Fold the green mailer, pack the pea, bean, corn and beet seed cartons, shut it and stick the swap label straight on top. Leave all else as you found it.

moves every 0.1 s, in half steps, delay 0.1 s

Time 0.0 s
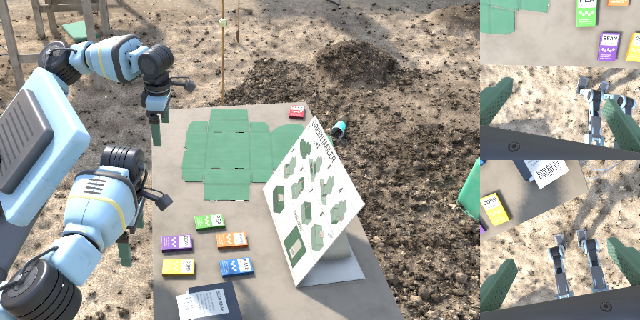C535 R441718482499600500492500400110e420678410 L446713588500600500493500400110e376675616

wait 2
L499500504500498500500
L497502510498494499500
L495502517497488497500
L491504523495484496500
L488506528494482498500e479516515
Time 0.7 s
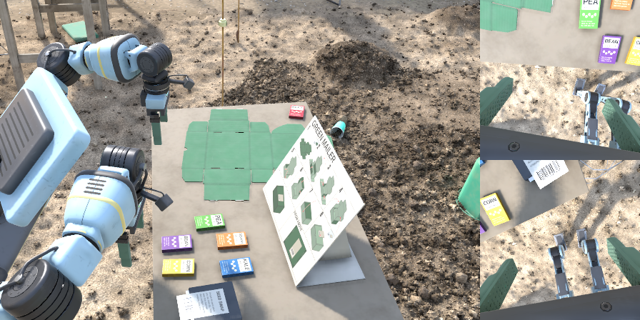C535 R441718482499600500492500400110e420678410 L445713590502600498499498400110e375677617

L487510530494478498500e477520516
L489512532492474498500e475528520
L488518534490472497500e475536522
L488520534488470497500e475540522
L487526530486470498500e479546523
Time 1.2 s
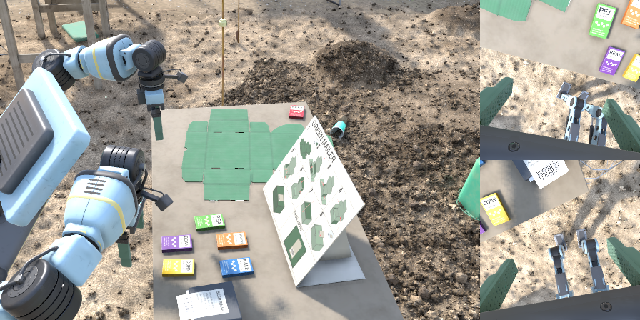C535 R441718482499600500492500400110e420678410 L441717600506599490525488404110e367686624

L490530526485470500500
L494534519485470502500
L499538512483470501500
L503540503482472503500
L508540494484474506500e507556510
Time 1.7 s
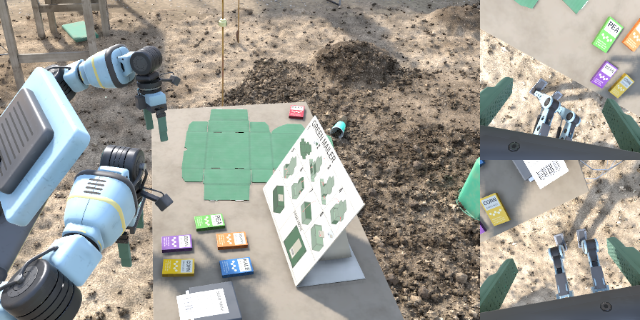C535 R441718482499600500492500400110e420678410 L440725604510597477548476416110e364699629

L515538485484476506500e514558508
L519538476484478506500e523562507
L524534467486482506500e531556501
L526530460488484507500e538552497
Re499498502 L530524454490486507500e543544494
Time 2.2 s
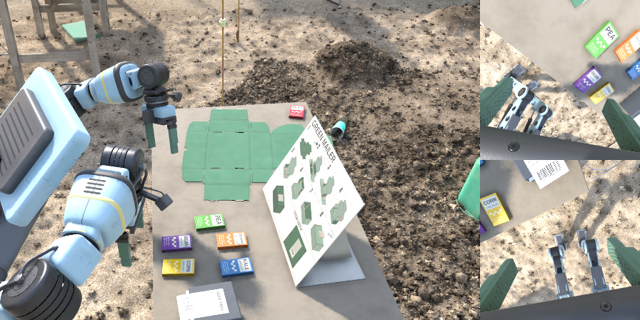C535 R441718482499600500492500400110e420678410 L446736597510593464567467433110e372718630

L531518449492488506500e551536490
L534510441494490507500e556528487
L534506439496492505500e557522483
L531500442497492503500e553516482
L527498443499494504500e547510482
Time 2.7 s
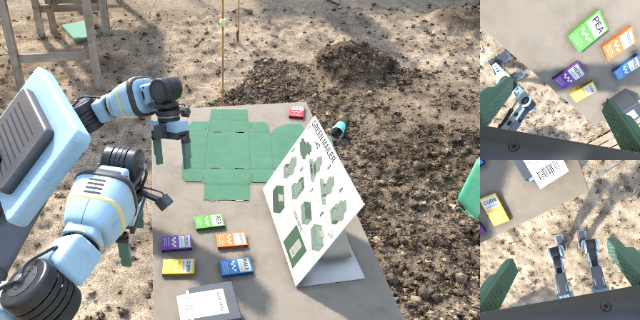C535 R441718482499600500492500400110e419678410 L454739584508592461574468440110e383724627

L524494446501496502500e545504482
L521490450501496502500e543496481
L517490455503496503500e539496482
L515490461504496501500e534490485
L512492466504498499500e527492487
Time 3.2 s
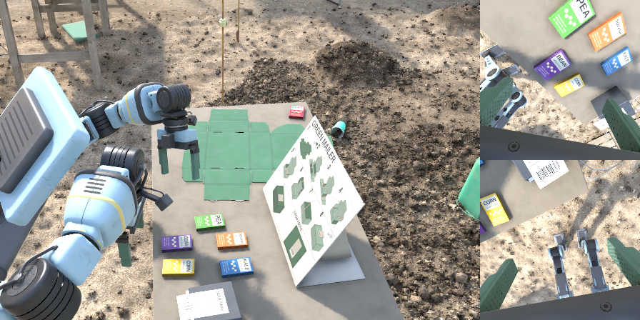C535 R441718482499600500492500400110e419677410 L459737570507593463577472443110e395725622

L510492472502498499500e522494488
L508492479502498501500e515494492
L504496487
L502498492
L501498496501500498500
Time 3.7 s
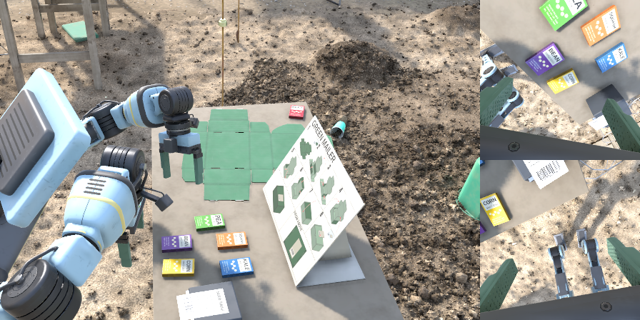C535 R441718482499600500492500400110e419678410 L461735564507594465578473444110e401723619

hold
hold
R501506498501500498486 L502504499498496501460
R499532487500496492500 L513518483491478504460
R501562473501494484500 L527536464484456506460
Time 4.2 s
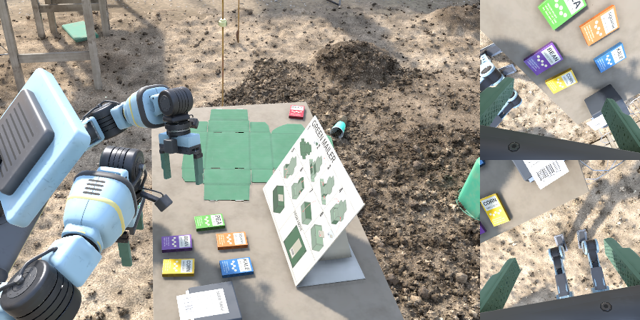C535 R441719481500600500492500400097e419678410 L462736563508593464580472447101e401723619

R502588463503490476500 L538550448479438507460
R502602457503488470500e499532433 L546558441475428507460
R501606454503488468500e494532434 L549560439471424508460
R500604456503488470500e494536440 L546558441471424506460
R498590462503490474500 L540552449476434505464
